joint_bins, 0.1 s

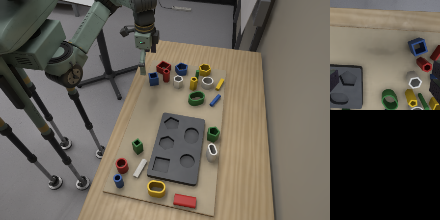R joints -70 117 55 109 51 109 125, 575 24 222, 0 0 -100, 0 100 0, 120. Torso joints 587. Base. Camera 752 -653 820, -10 61 -79, 99 16 0

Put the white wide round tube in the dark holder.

128 128 128 128 128 128 128 255 128 138 121 127
